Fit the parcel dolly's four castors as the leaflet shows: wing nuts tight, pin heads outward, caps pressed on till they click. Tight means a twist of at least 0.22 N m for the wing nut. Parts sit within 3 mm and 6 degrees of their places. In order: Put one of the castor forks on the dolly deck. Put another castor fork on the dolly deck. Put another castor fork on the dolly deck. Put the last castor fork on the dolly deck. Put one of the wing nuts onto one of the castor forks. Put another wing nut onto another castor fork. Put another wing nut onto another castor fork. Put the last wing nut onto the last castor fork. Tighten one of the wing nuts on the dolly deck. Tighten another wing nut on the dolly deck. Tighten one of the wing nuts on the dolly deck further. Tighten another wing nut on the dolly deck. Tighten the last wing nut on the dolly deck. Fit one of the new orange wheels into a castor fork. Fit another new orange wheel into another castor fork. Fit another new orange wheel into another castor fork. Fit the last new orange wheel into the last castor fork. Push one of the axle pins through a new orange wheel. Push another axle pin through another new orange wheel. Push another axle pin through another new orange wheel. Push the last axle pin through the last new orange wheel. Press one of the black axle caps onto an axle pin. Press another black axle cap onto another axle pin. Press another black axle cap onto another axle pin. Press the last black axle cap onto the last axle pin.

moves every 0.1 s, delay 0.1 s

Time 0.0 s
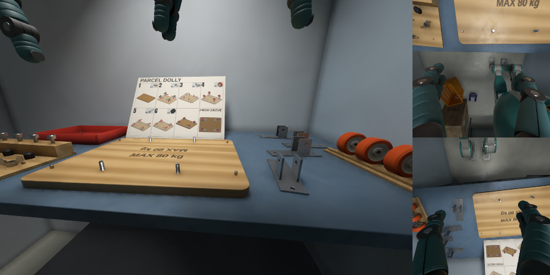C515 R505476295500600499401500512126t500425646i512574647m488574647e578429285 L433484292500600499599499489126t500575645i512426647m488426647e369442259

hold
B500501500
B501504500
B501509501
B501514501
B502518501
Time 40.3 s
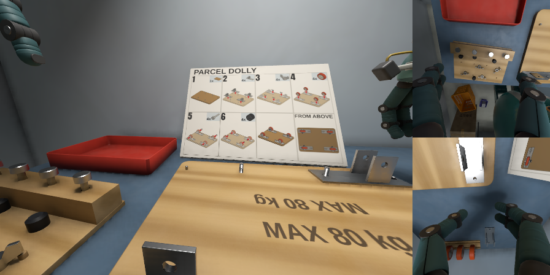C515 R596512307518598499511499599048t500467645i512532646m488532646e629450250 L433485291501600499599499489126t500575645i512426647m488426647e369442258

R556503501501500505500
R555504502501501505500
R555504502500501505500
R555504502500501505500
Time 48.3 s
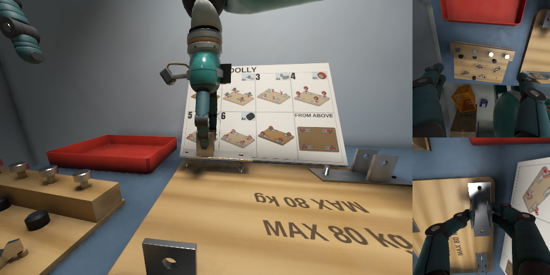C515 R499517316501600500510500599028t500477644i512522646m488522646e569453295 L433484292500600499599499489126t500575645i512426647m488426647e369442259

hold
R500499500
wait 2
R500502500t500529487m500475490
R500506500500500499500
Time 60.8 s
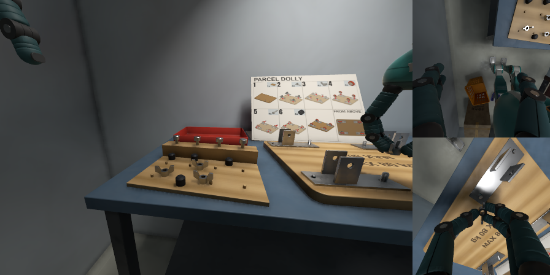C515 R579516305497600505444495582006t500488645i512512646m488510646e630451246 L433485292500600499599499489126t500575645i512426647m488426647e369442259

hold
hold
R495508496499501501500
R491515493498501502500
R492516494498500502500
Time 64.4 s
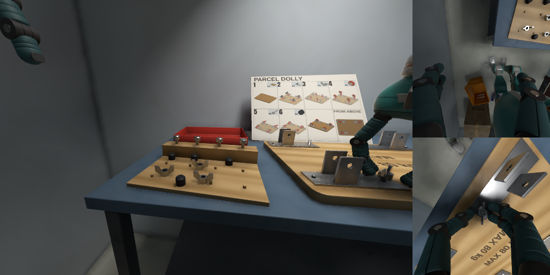C515 R576527302495600503444495583023t500479645i512520647m488519647e630455248 L433485292500600499599499489126t500575645i512426647m488426647e369442259

R497467501500504500500
R487459503500509500500
R474459505500513499500
R461469509499514499500e481490532
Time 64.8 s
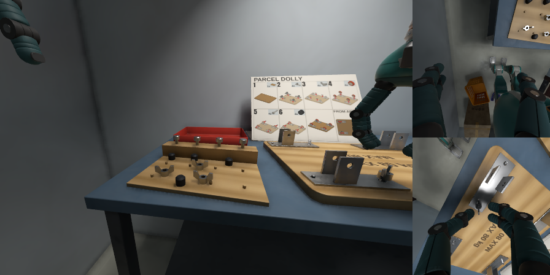C515 R572512303496600503453495588023t500479645i512520647m488519647e629451249 L433485292500600499599500489126t500575645i512426647m488426647e369442259

R453483511499514500500
R448494511500515500500
R447500511500515499500
R447506511500514499500
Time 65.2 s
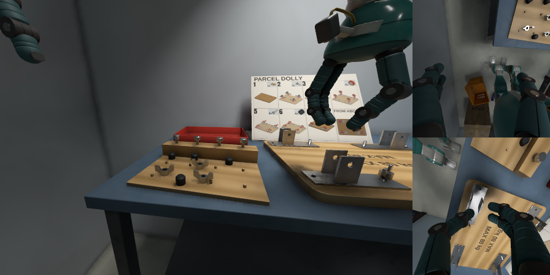C515 R551505308497600504473496596023t500479645i512520647m488519647e619448265 L433484292500600499599500489126t500575645i512426647m488426647e369442259

R447509512501514500500e459501537
R447512512501515500500e457503534
R449514511501515500500e456504530
R450517510500515500500e456506526
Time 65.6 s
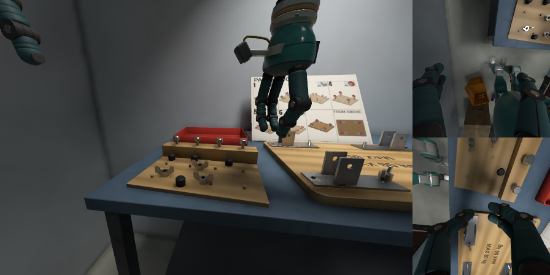C515 R528510313500600504495496600023t500479645i512520647m488519647e600450282 L433485292500600499599500489126t500575645i512426647m488426647e369442259

R450516511501514500500
R450519511501514500500
R452519511501514500500
R460517509501512500500
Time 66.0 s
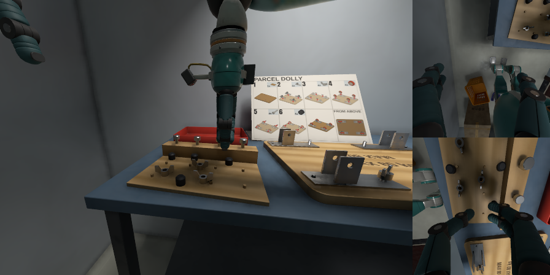C515 R506518317501600504517495598023t500479645i512520647m488519647e579453292 L433485292500600499599500489126t500575645i512426647m488426647e369442259

R469513507501509501500
R483507504501505501500
R495503501
hold
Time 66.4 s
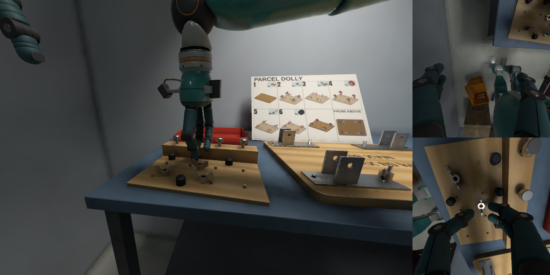C515 R495523320502600505528495596023t500479645i512520647m488519647e565457296 L433485292500600499599500489126t500575645i512426647m488426647e369442259

hold
hold
hold
R501511500
R502521499500499500500e502507500
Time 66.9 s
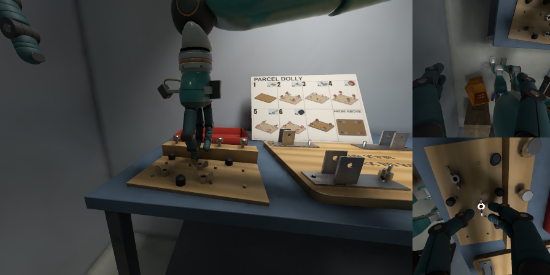C515 R495523320501600505528495596023t500479645i512520647m488519647e565457296 L433485292500600499599499489126t500575645i512426647m488426647e369442259

R502521499e502507500
R501515500
R500509500
hold
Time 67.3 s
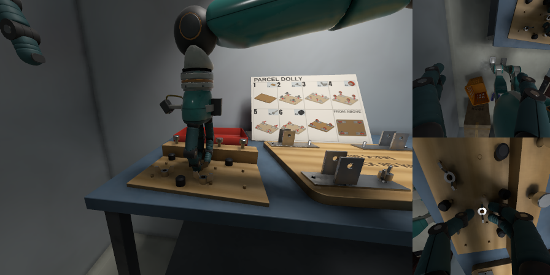C515 R495531319501600505527495596023t500479645i512520647m488519647e565461296 L433485292500600499599499489126t500575645i512426647m488426647e369442258

R500502501
hold
R500502501501500500500
hold
Rt500499501
hold
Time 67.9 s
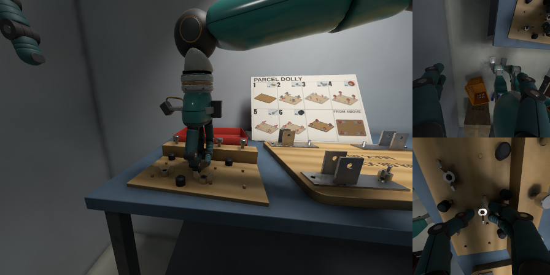C515 R495531319501600505527495596023t500479645i512520647m488519647e565461296 L433485292500600499599499489126t500575645i512426647m488426647e369442259

Rt500503501i500495500m500495500
Rt500504501i500494500
R499503502t500505500i500494500m500495500
Rt500506500i500494500m500494500
Rt500506500i500494500m500495500
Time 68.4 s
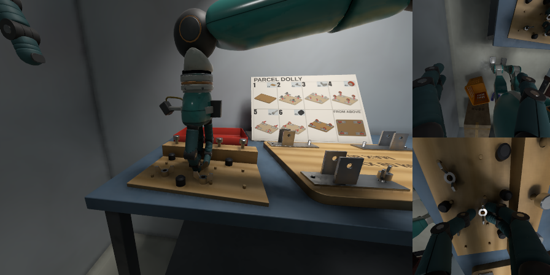C515 R495531319501600505527495596015t500483646i512514647m488515647e565461296 L433485292500600499599499489126t500575645i512426647m488426647e369442259

Rt500505500i500494500m500494500
Rt500506500i500494500m500494500
Rt500502499i500498499m500498499
Rt500505498i500496498m500497498
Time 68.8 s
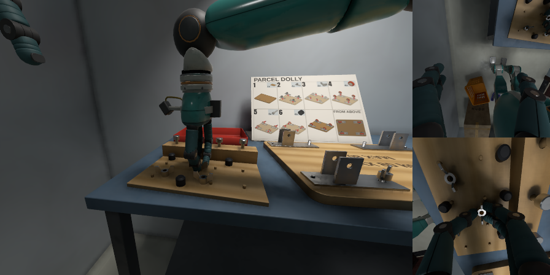C515 R495531319501600505527495596007t500485646i512510648m488510648e565461296 L433485292500600499599499489126t500575645i512426647m488426647e369442259

Rt500509496i500494497m500495497
Rt500510496i500493497m500494497
hold
hold
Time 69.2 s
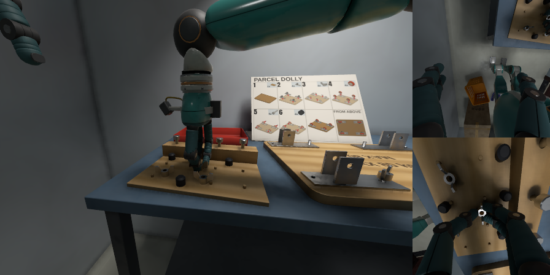C515 R495531319501600505527495596006t500486645i512509647m488510646e565461296 L433485292500600499599499489126t500575645i512426647m488426647e369442259

R503486502
R507470503500501500500
R518462507500502500500
R531466511500502500500
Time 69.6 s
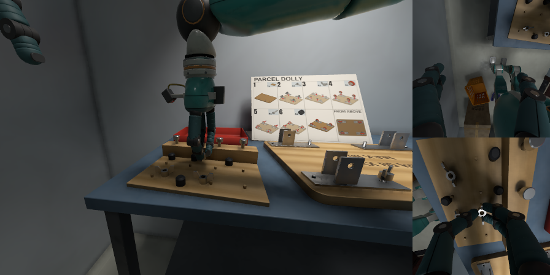C515 R497523320501600505528495596005t500487645i512509647m488510646e567458295 L433485292500600499599499489126t500575645i512426647m488426647e369442258

R542473514500503500500
R546481516500503500500e533490490
R548487518500503500500e533491488
R548491518
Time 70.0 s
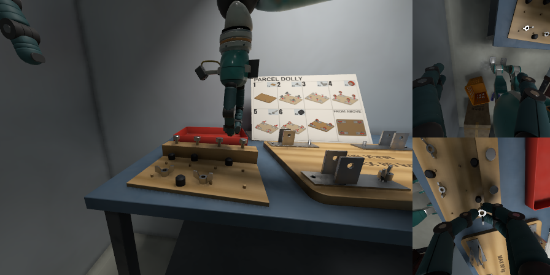C515 R516512327501600506532494595005t500487645i512509647m488510646e580452292 L433485292500600499599499489126t500575645i512426647m488426647e369442258

R549494518500502499500
R550496518499503499500
R550497518500503500500
R549499518500503500500
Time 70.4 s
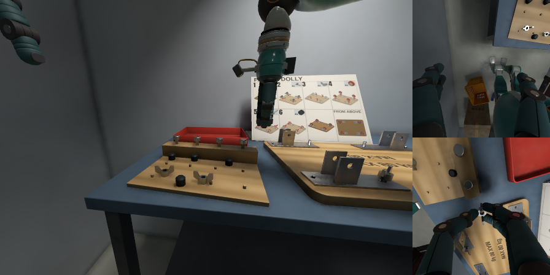C515 R537510335502600505535495593005t500487645i512509647m488510646e593451286 L433485292501600499599499489126t500575645i512426647m488426647e369442258

R549501518500503500500e519499488
R549501518500503499500
R550502518500503499500
R550505518500503500500
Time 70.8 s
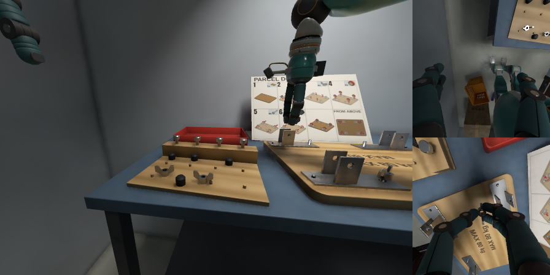C515 R559510343502600505539495592005t500487645i512509647m488510646e602451281 L433485292500600499599499489126t500575645i512426647m488426647e369442259

R549508518
R546509517501502499500
R535511513501502499500
R524511509
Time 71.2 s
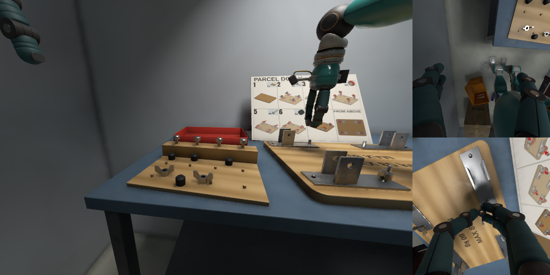C515 R580513351502600505543494590005t500487645i512509647m488510646e606455279 L433485292500600499599499489126t500575645i512426647m488426647e369442258

R512508504500501500500
hold
hold
hold
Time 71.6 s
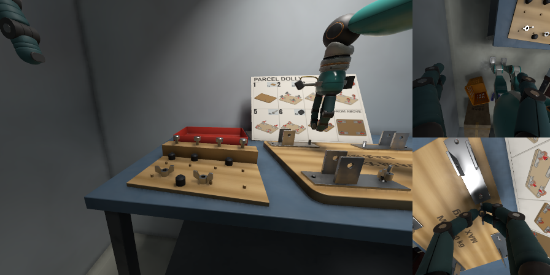C515 R584516352502600505544495590005t500487645i512509647m488510646e607457279 L433485292500600499599499489126t500575645i512426647m488426647e369442259

hold
R495508503501500499500
R490516506e494504504
R490519505501500500500
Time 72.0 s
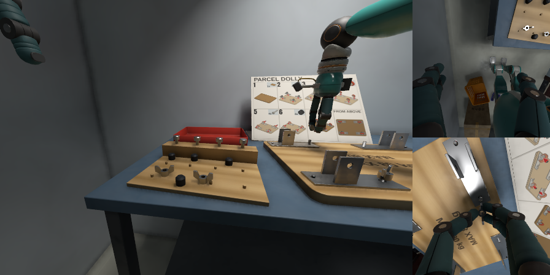C515 R583518353503600506544493590005t500487645i512509647m488510646e606457279 L433485292500600499599499489126t500575645i512426647m488426647e369442259

R495514503
R498508501
hold
hold
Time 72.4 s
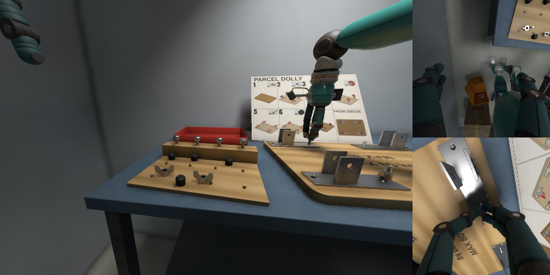C515 R580523354503600507544493590005t500487645i512509647m488510646e605460281 L433485292500600499599499489126t500575645i512426647m488426647e369442259

R500500500
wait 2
R500503499
R500506499501500500500
R501509500
R501509500
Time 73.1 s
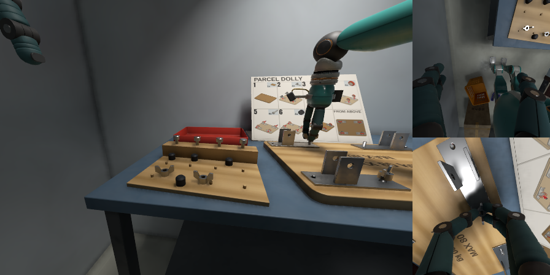C515 R580525354503600507544492590005t500487645i512509647m488510646e605460280 L433485292500600499599499489126t500575645i512426647m488426647e369442259

R499506500
R500502500
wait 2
Rt500504498i500496498m500497499
Rt500501500i500499500m500500501
Rt500498500i500502500m500502500
Rt500497500i500503500m500503500
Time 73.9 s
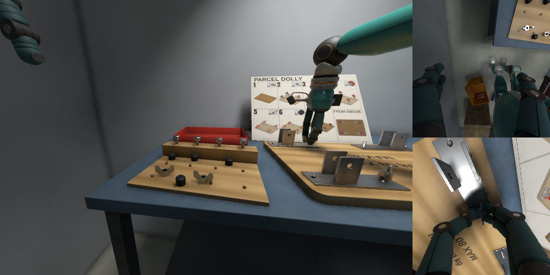C515 R581527354503600508544492590007t500486645i512510647m488510647e605461280 L433485292500600499599499489126t500575645i512426647m488426647e369442259

Rt500496500i500504500m500504500
Rt500493500i500510500m500509500
Rt500495500i500510500
Ri500506500m500505500
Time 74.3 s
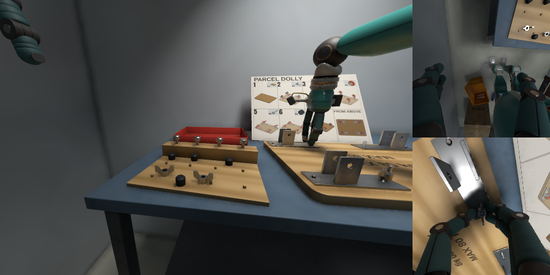C515 R581527354503600508544492590019t500480645i512516647m488516647e605462280 L433485292500600499599499489126t500575645i512426647m488426647e369442259

hold
hold
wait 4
R499491499 L491501507
R497475499500499500500 L476504519
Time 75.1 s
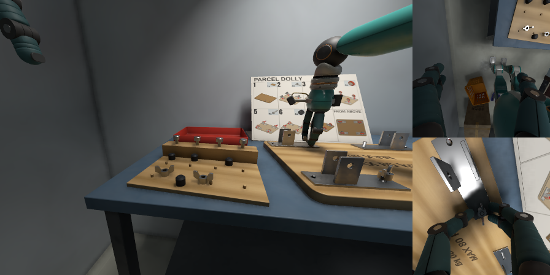C515 R581527354503600507544492590024t500479645i512520647m488519646e605462280 L433485292500600499599499488126t500575645i512426647m488426647e369442259

R487466495500497500500 L465505526
R471468488499494500500 L463505527
R459475484499493500500e494484502 L473504520501500501500
R453483482499493500500e492487503 L488502509
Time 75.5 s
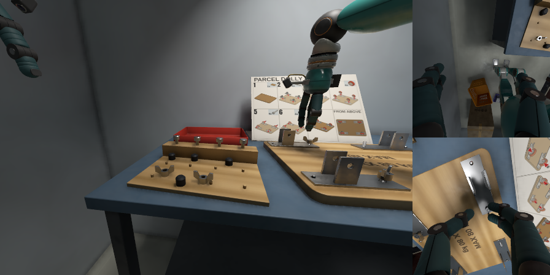C515 R572514351502600507538492592024t500479645i512520647m488519646e605456280 L419487302501600499599499489126t500575645i512426647m488426647e367442253

R451491480499493500500e490491505
R449495480499493500500
R449498480499494500500
R449500480500494500500
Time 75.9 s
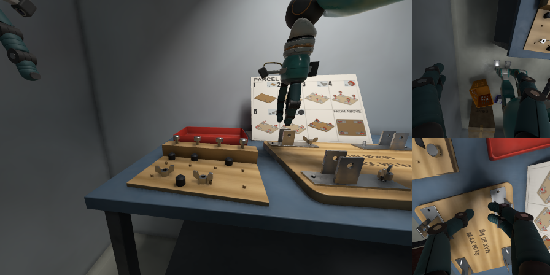C515 R550510342502600507528493596024t500479645i512520647m488519646e600452282 L417487304500600500599500489126t500575645i512426647m488426647e367442252

R450502480500493500500
R449503480499493501500
R449505480499493501500e474499512
R449506480500493500500e471499512
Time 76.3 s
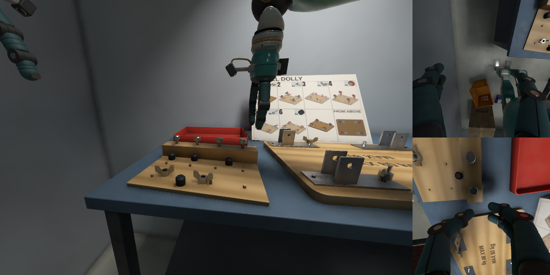C515 R528510333501600506518493598024t500479645i512520647m488519646e591452288 L417487304500600500599500489126t500575645i512426647m488426647e367442252

R450506480500493500500e468501512
R450508480499494500500e466502511
R450509480499494500500
R450511480500493500500
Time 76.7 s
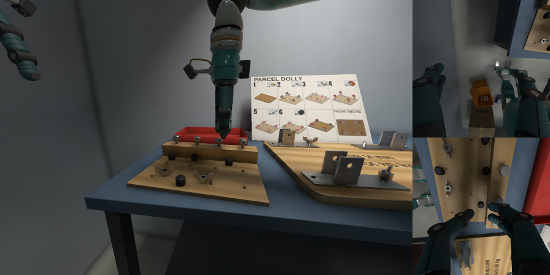C515 R506514324501600506508494599024t500479645i512520647m488519646e577452293 L417487304500600500599500489126t500575645i512426647m488426647e367442252

R451511481500493501500
R451513481500493501500
R458515483500494500500
R469515487500495500500e473505500
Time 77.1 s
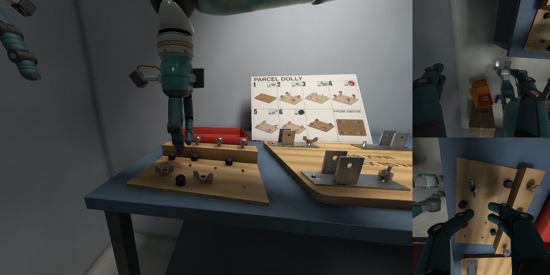C515 R484519315500600506498494600024t500479645i512520647m488519646e559455296 L417487304500600500599500489126t500575645i512426647m488426647e367442252

R482511493
R493505498
hold
hold
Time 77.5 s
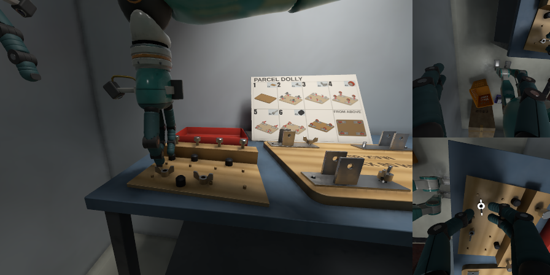C515 R477523313500600506495494600024t500479645i512520647m488519646e551457296 L417487303500600500599500489126t500575645i512426647m488426647e367442252

hold
hold
R501511500500499500500
R501521500
R501522500
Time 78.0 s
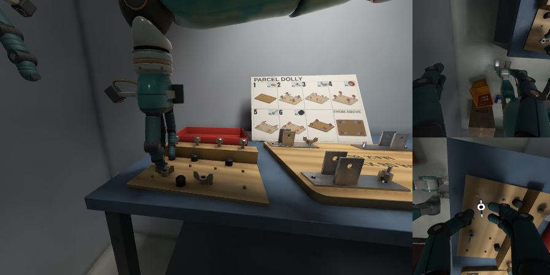C515 R478526313500600506494494600024t500479645i512520647m488519646e551458296 L417487303500600500599500489126t500575645i512426647m488426647e367442252

R500515500
R500508500
hold
hold
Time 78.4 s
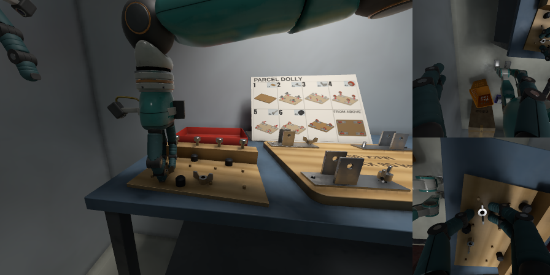C515 R478531313500600506494494600023t500479645i512520647m488519646e551462296 L417487303500600500599500489126t500575645i512426647m488426647e367442252

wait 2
R500502501500500500500t500503501i500495500m500495500
R500503501
Rt500504501i500494500m500495500
Rt500505500i500494500m500495500
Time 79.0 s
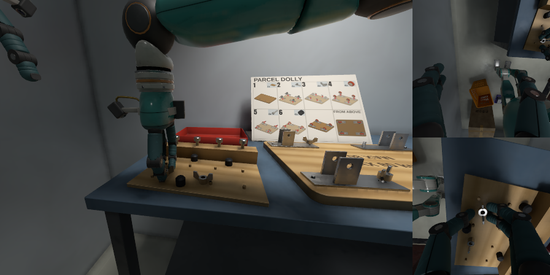C515 R478531312499600505493495600018t500480646i512516647m488516647e551462296 L417487303500600500599500489126t500575645i512426647m488426647e367442252

Rt500505500i500494500m500495500
Rt500506500i500494500m500495500
Rt500505500i500494500m500495500
Rt500503500i500494500m500495500
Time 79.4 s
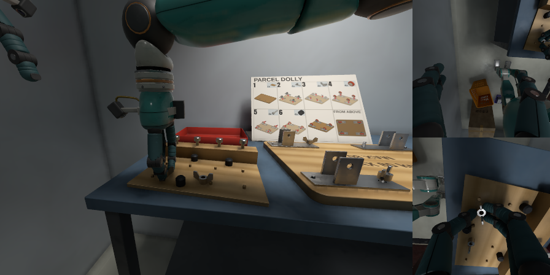C515 R478531312499600505493495600009t500484646i512510647m488511647e551462296 L417487303500600500599500489126t500575645i512426647m488426647e367442252

Rt500502499i500498499m500499499
Rt500506498i500497498m500497498
Rt500509496i500495497m500495497
Rt500510496i500494497m500494497
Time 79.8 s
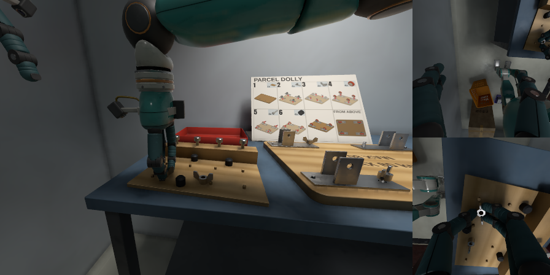C515 R478531312499600505493495600007t500485646i512508647m488509646e551462296 L417487303500600500599500489126t500575645i512426647m488426647e367442252

R501500502m500494498
R504486502
R509471503
R523466506500501500500
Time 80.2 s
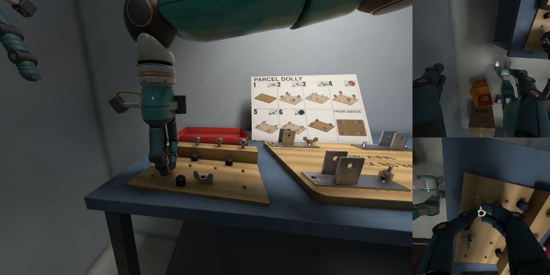C515 R479527313499600505494495600005t500486645i512508647m488510647e551461296 L417487303500600500599500489126t500575645i512426647m488426647e367442252

R539472509500502500500t500506498i500496498m500495498e535482498
R548480512500502500500e542486496
R551487513e545491493
R552491513499502500500
